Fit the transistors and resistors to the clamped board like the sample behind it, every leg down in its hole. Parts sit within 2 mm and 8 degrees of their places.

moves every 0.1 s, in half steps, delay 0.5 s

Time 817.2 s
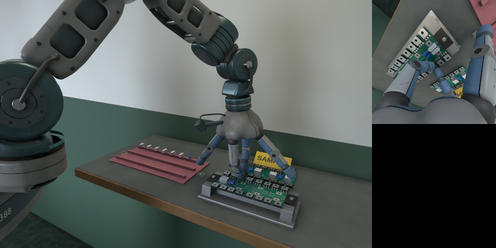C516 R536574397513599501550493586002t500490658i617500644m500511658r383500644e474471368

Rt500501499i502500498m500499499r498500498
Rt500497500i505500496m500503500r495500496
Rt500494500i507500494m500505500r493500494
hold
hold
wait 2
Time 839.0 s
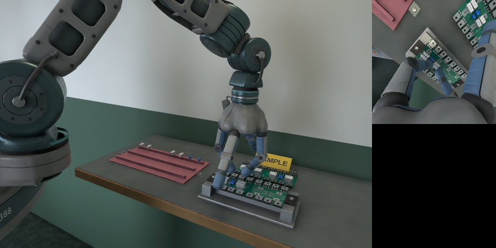C516 R533569390500600500586500449013t500484657i624500638m500516658r376500638e474469367

Rt500456492m500546492
hold
hold
hold
R500494500t500505500m500495500
R498488504t500512500m500488500
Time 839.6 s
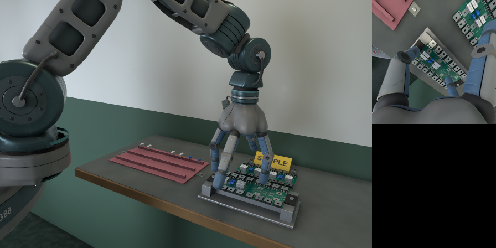C516 R533569390500600500586500449119t500432665i624500638m500569664r376500638e474469367

R491490517t500511500
R482498530500498500500t500510499m500490499
R473500544500486500500t500511499m500490499
R468500555500470500500t500511500m500489500
R463500567502452500500t500512500m500488500
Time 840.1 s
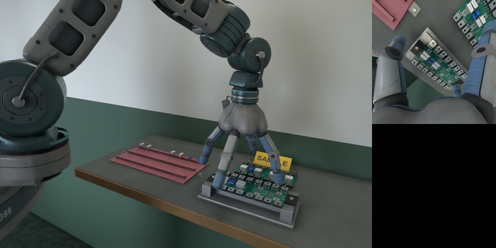C516 R533568390500600500586500449161t500408658i624500638m500592658r376500638e473469367

R460500573502438500500t500513500m500488500
R460500571502430500500t500512500m500488500
R461500567502426500500t500512500m500488500
R463500565502426500500t500512500m500488500
R465500563502428502500t500512499m500488500e494508521
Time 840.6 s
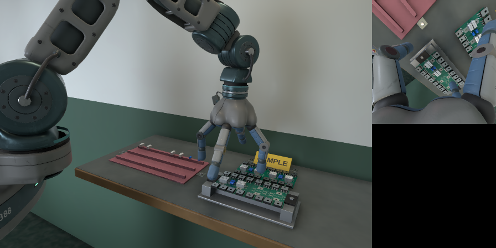C516 R527567399500600500591500459127t500428657i624500638m500574657r376500638e470467371

R465502563502428502500t500512489m500488497e496512522
R465504563502428502500t500512480m500488488
R463514565502428502500t500513474m500489481
R465528565502430502500t500511481m500487474
R474542548502442500500t500510490m500488480
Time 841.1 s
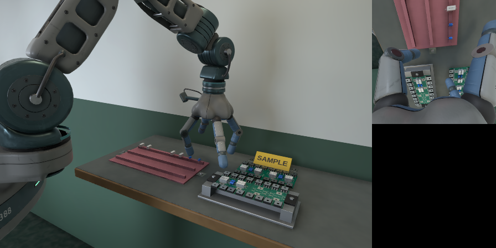C516 R517567418500600502598500521091t500447657i624500638m500556658r376500638e466467379

R480548532500458500500t500509497m500489488
R489546517500474500500t500506499m500491495
R496538506502486500500t500504499m500493498
R500526500t500501499m500498499
R502516498t500502499i499500501m500499499r503500502
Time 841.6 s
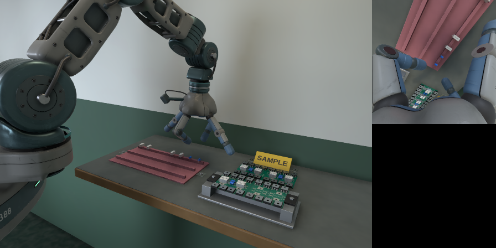C516 R508571435497600502563500577051t500468631i624500638m500537640r376500638e466472387

R500508500500500500500t500501500m500499500r501500501
Ri498500501m500499500r502500502
Ri498500502r503500502
Ri501500499m500499500r499500499
Rt500504500m500495500
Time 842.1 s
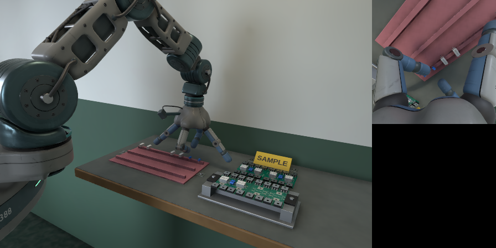C516 R505581440496600502543500590029t500477627i624500638m500524627r376500638e468477393

R502508498
R502516498t500501500m500499500
R500518500t500501500i499500501m500499500r502500502
R500516500i499500500r499500500
R500512500i499500501r502500502
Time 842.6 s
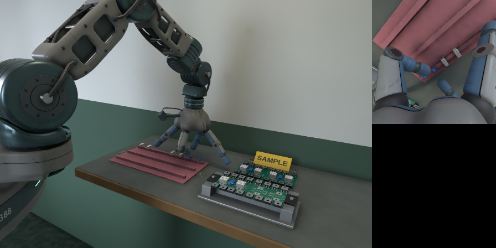C516 R505582440496600502543500590026t500478627i623500639m500523627r378500640e468477393

R500508500i497500502
Ri496500503m500499500
Ri501500499r498500498
Ri501500500r499500499
Rt500501500i499500501
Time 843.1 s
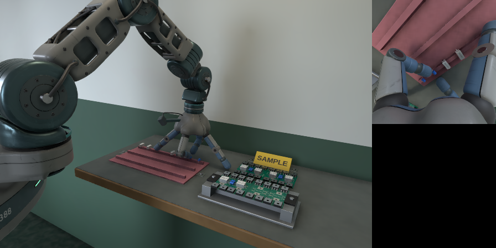C516 R505586439496600502543500590019t500481627i623500639m500520627r377500639e469479394

Rr501500501
Rt500504500i502500498m500496500r498500498
Rt500505500m500495500r498500498
Rt500505500
Rt500505500m500495500
Rt500505500i501500499m500495500
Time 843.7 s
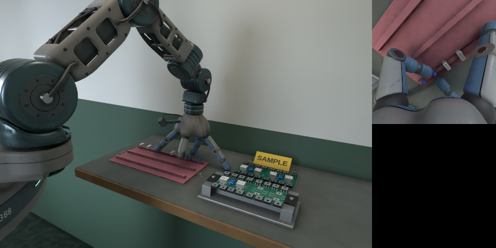C516 R505587440496600502543500590018t500482627i621500641m500519627r378500640e469479394

Rt500505500m500495500
Rt500505500m500495500
Rt500500499m500499499r501500501
Rt500500498i497500503r503500503
Rr504500504
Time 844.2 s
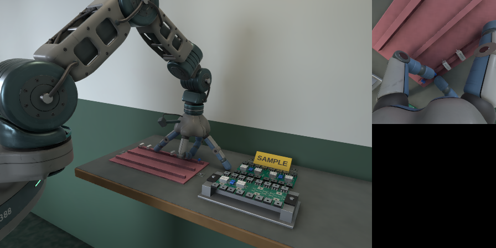C516 R505587440496600502543500590005t500489627i623500639m500513627r376500638e469479394

Ri496500504r504500504
Ri497500503r501500501
hold
R500498500i500500499
hold
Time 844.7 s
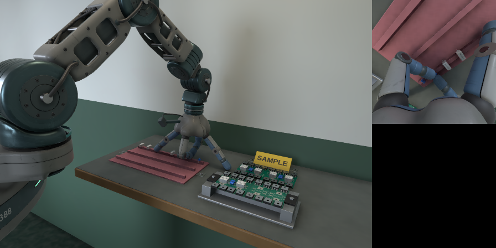C516 R505587440496600502543500590001t500491627i623500639m500511628r377500639e469479394

R500498500
R500496500
R500488500
R500478498
R502464498500502500500
R505450494500508500500
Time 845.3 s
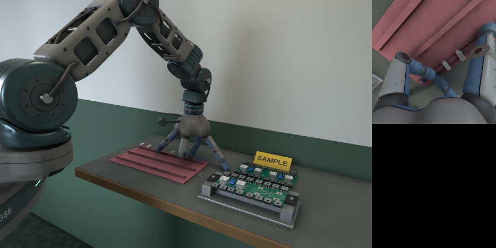C516 R505587440496600502543500590001t500491627i620500641m500511628r379500641e469479394

R515440481500520500500
R527436464500532500500
R543448440500546502500
R558466423500558502500
R565484414500568500500
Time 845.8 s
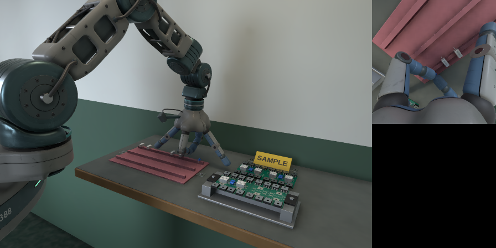C516 R505582439496600502544500590001t500491627i621500641m500511628r379500641e468477393

R567494412498574500500
R567498410498576500500
R567500410500578500500
R567500410500578500500
R567500412500574500500
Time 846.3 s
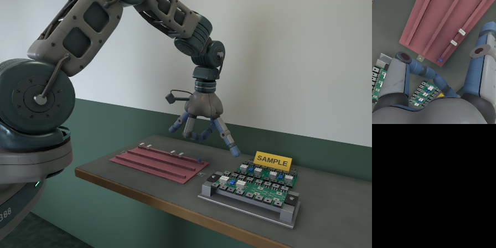C516 R514568427497600504572500570001t500491627i621500641m500511628r379500641e468471382

R565504414500570498500
R564510417500564498500
R554522427500550498500
R544534442500536500500
R525540466500524500500
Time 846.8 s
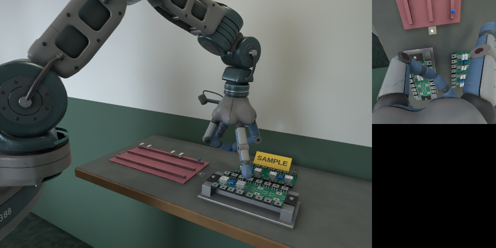C516 R532567403499600504600500506001t500491627i621500641m500511628r379500641e475471371

R511542485500514500500
R504532496500506498500
R500520500
R500508500
R500502502
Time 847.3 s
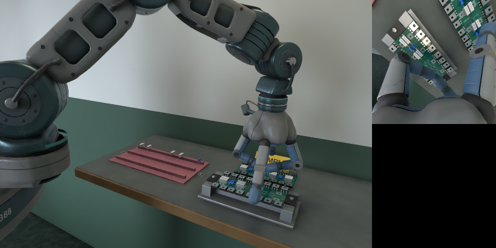C516 R547572383502600504589500455001t500491627i621500641m500511628r379500641e483477363

hold
hold
R500504500
R500510500
R500510500
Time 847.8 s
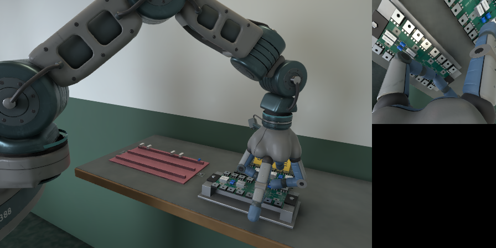C516 R549579381502600504586500449001t500491627i621500641m500511628r379500641e486480363

R498508500
R498506500
R500506500
hold
hold
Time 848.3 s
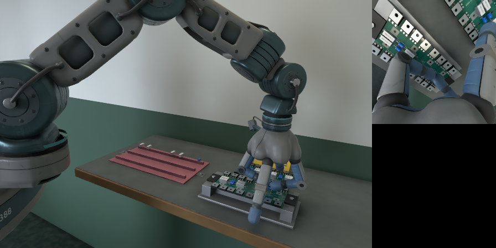C516 R549580381502600504586500449001t500491627i621500641m500511628r379500641e486480363

hold
R500502500
Rt500500501
R500502500t500500501
Rt500499500m500501500
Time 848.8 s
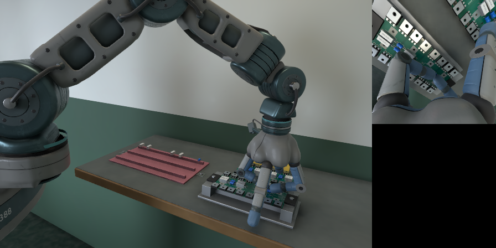C516 R549582381502600504586500449001t500491627i621500641m500511628r379500641e487481363

Rt500497499m500504500
Rt500495499m500506500
Rt500495500i502500499m500504500r498500499
Ri502500498r498500498
Ri503500498r497500498
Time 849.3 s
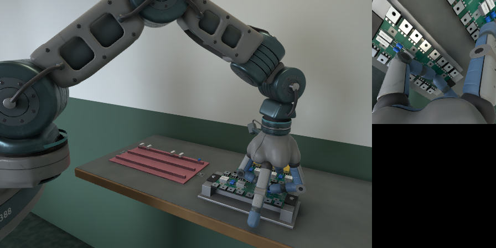C516 R549582381502600504586500449001t500491628i621500641m500511627r379500641e487481363

Rt500499500
hold
Ri501500499r499500499
R500494500
R500484500
R498470500
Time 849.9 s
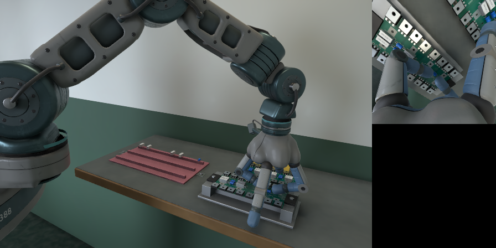C516 R549582381502600504586500449012t500485627i623500639m500516627r377500639e487481363

R496458504500498500500t500494500m500506500
R485450519500488500500t500493500m500507500
R473450538500474502500
R459460560498460502500t500498500
R450474574498448500500
R442488583500440500500
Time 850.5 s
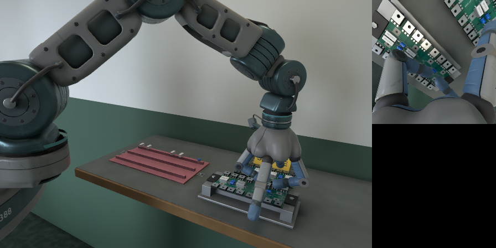C516 R549578381503600504586500449013t500484627i624500638m500516627r376500638e486479363

R441496585500434500500
R443500585500430500500
R443500585500428502500e482500532
R441500585500430502500
R442502583500432500500
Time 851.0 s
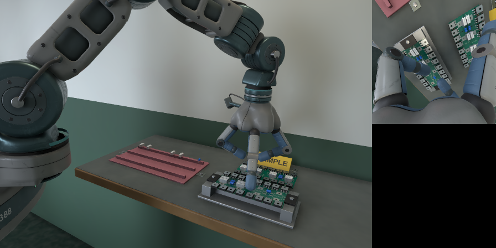C516 R539567396501600504598499481026t500477627i624500638m500523628r376500638e478473367

R443510585500436500500
R446522581500442502500
R461538559500454502500
R471550540500466500500
R486550521502478500500
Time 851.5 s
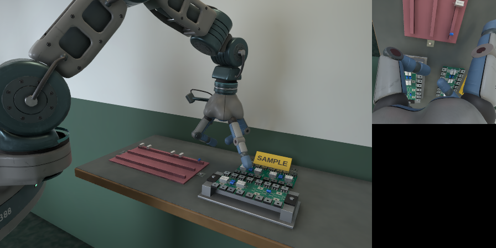C516 R523567418498600504590500544026t500477627i624500638m500523628r376500638e472471377

R493544509502488500500
R500530500
R500518500
R500508500500500500500
hold
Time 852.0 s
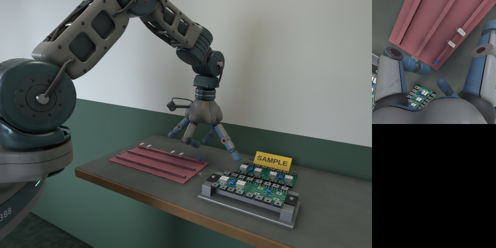C516 R512576435496600502562501578026t500477627i624500638m500523628r376500638e470475388

hold
R500508500t500504500m500496500
R500516500t500501499i499500501m500499499r501500501
R500518500t500504500i500500499m500496500r500500499
R500516498t500505500m500495500
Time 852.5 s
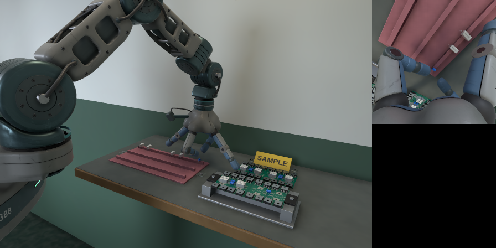C516 R512582435496600502559500581026t500477627i624500638m500523628r376500638e471478391

R502512500i501500499r499500499
R502508500t500501500i500500501m500499500r500500501
Rt500500499m500499500
Rt500501500i500500501m500499500r500500501
Rt500505500m500495500
Rm500495500
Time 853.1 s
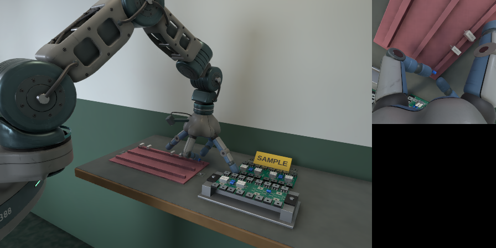C516 R512586435496600502559500581018t500482627i623500638m500519627r377500638e472480392

Rt500505500m500495500
Rt500505500m500495500
Rt500505500m500495500
Rt500504500m500495500
Rt500500499i499500501m500499498
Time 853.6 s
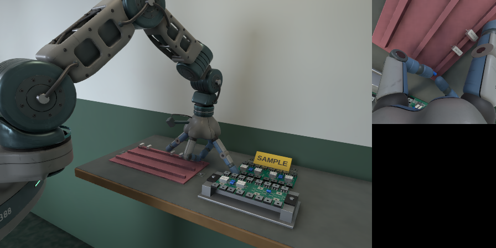C516 R512587435496600502559500581011t500485627i624500638m500515627r376500638e473480392

Rr502500501
Ri498500502r502500502
Ri498500502r503500503
Rt500501499r504500503
Rr502500502
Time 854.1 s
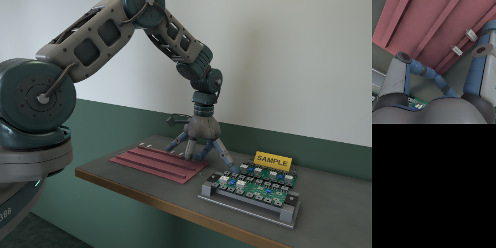C516 R512587435496600503559500580001t500491629i624500638m500510629r376500638e473480392

hold
Rr502500501
Rr501500500
R500498500
R500496500r501500501
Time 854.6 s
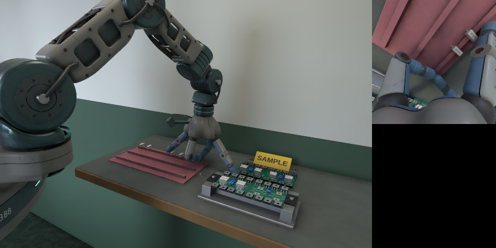C516 R512587435496600502559500581001t500490628i622500640m500510627r379500641e473480392

R500494500
R500490500
R500482498
R500466498
R502452496500504500500
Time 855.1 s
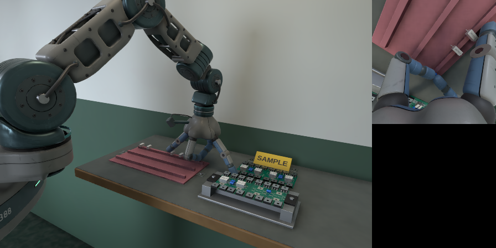C516 R512587435496600502559500581001t500490628i621500641m500511627r381500642e473480392

R511442483500516500500
R521438466500528500500
R536446443500542500500
R546462428500552500500
R554480417500562500500
